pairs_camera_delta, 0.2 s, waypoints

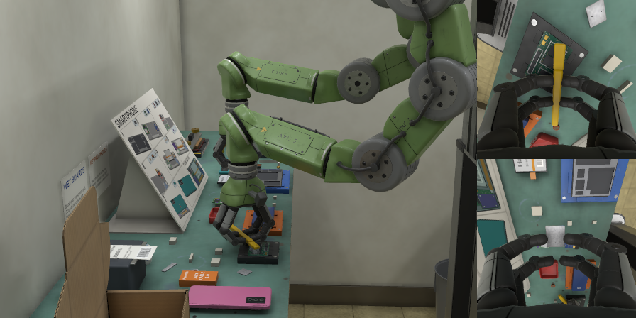R 0 26 1671, 2 96 27, 100 0 -9, 21, tips 18 -19 131, 18 18 131, -18 12 128, -18 -12 128. L 13 178 1385, 2 96 27, -91 14 -40, 5, tips 18 12 128, 18 -10 128, -18 -11 128, -18 11 128. Base. Camera 564, -2 -96 -27

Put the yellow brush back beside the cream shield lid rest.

R: position x=-1 y=+1 z=+1 rotation rx=-0.1 ry=+0.0 rz=-0.1 grip=-15 thumb thumb_x=+0 thumb_y=+4 thumb_z=-2 index index_x=+0 index_y=-5 index_z=-2 middle middle_x=+0 middle_y=+0 middle_z=+0 ring ring_x=+0 ring_y=+0 ring_z=+0 | L: position x=-6 y=-1 z=+9 rotation rx=+0.2 ry=+0.1 rz=+0.0 grip=-5 thumb thumb_x=+0 thumb_y=-12 thumb_z=-8 index index_x=+0 index_y=+19 index_z=-11 middle middle_x=+0 middle_y=+21 middle_z=-15 ring ring_x=+0 ring_y=-22 ring_z=-16 | base forward=+0 left=+0 turn_left=+0.0
